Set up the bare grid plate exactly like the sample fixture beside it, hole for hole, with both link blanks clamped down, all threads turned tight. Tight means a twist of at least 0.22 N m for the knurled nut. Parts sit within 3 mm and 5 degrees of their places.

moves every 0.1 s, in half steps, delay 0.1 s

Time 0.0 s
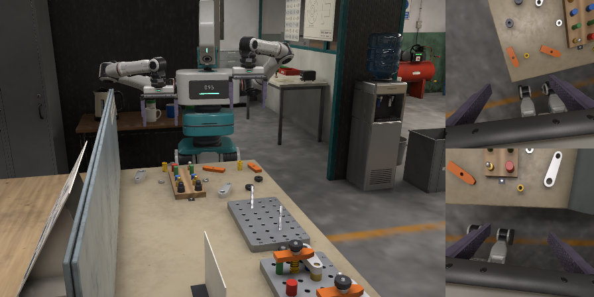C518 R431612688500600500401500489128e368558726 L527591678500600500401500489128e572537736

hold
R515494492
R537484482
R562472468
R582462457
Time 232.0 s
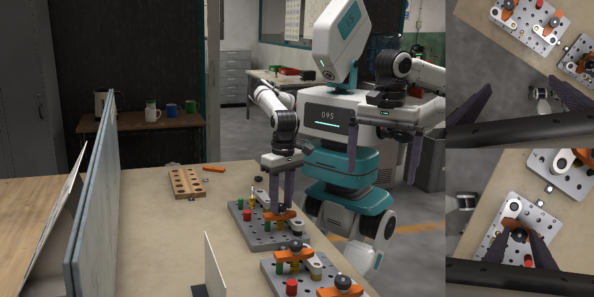C518 R543634521500600499419500442045e536561596 L594591476500600500419500558128e658546509

hold
Re494512497
R500486500
R498458500
R500436500
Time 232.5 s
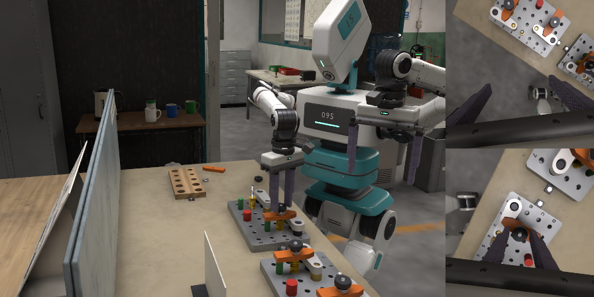C518 R543632521500600499419500442045e535562596 L594591476500600500419500558128e658546509

R502434500
R500450500
R500476500
hold
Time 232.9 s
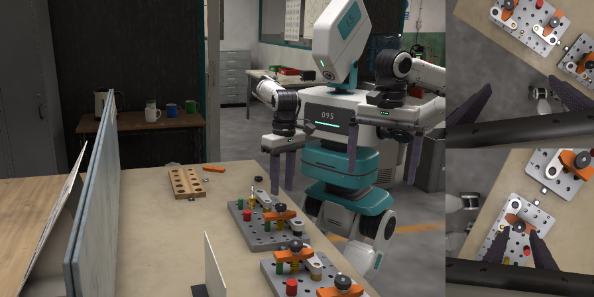C518 R543620521500600499419500442045e538557596 L595591476500600500419500558128e658546509

hold
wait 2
B500500497
B500500485
B500500468
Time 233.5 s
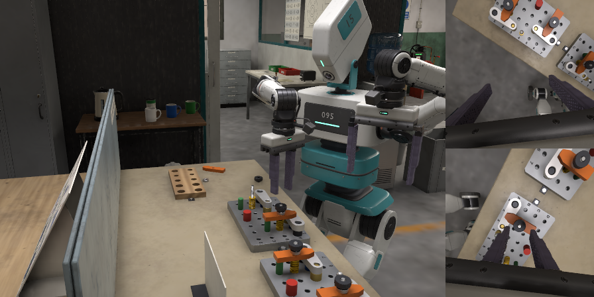C518 R542620521500600499418500443045e539557597 L593591476500600500419500559128e658546509

R496500501 L496500501 B500500453
R495500503 B500500442
L498500502 B500500436
B500500436
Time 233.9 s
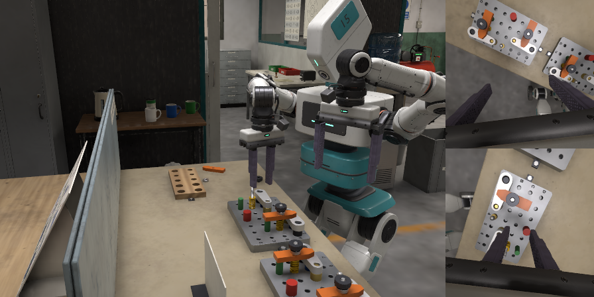C518 R527620535500600499410500456045e535557608 L570591482500600500429500571128e642546505

B500500441
L500500500 B500500451
B500500465
R502500498 L502500498 B500500482
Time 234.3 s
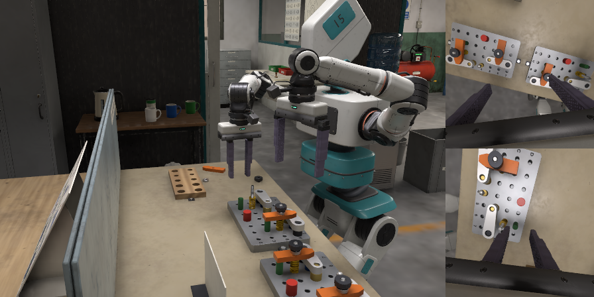C518 R512620552500600499404500472045e533557624 L546591493500600500442500582128e619546503

R503500496502500500500
L505500497
hold
hold
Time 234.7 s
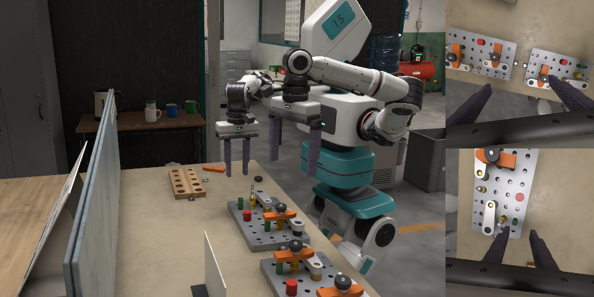C518 R511620554500600500404500473045e533558626 L545591494500600500444500583128e615546503

R499498504500500500503
R497492518500496500500
R494488537500490500500
R487500569500484500500
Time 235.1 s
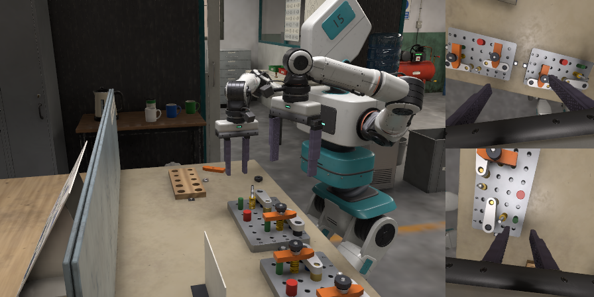C518 R511619556500600500404500471045e532556628 L544591494500600500444500583128e616546503

R482516596500478500500
R479526612500474498500
R479530616500472498500
R481532616500472498500
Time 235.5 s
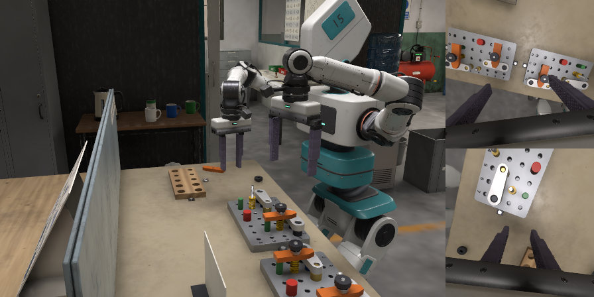C518 R507622578500600499411499455048e521551649 L544591494500600500444500583128e616546503

R480532618502472498500
R480532618502472500500
R479532616502472500500
R478532618502472498500
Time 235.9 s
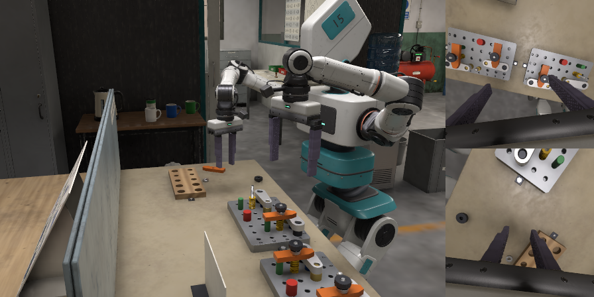C518 R502629604499600499423499437048e514552675 L544591494500600500444500583128e616546503

R478532618502472498500
R480532618502472498500e515524604
R480532618502472498500
R479530616502472500500
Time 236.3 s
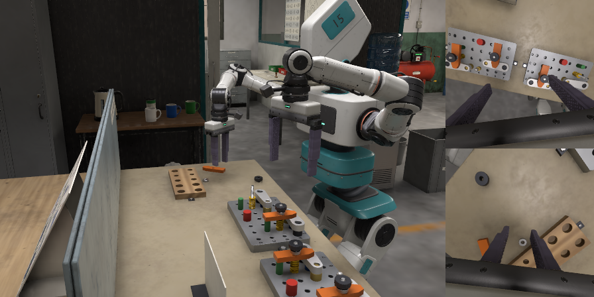C518 R497637630500600499438500421048e515558700 L544591494500600500444500583128e616546503

R479532616502472500500
R479532614502474500500
R481534604502476500500
R487534579502480500500
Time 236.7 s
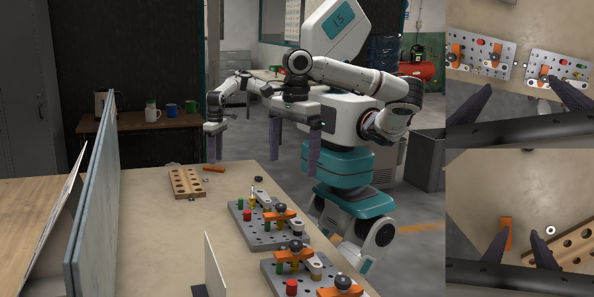C518 R492644655500600499456499410048e523567721 L544591494500600500444500583128e616546503

R492532549502488500500
R494518521
hold
R500500500500500500500
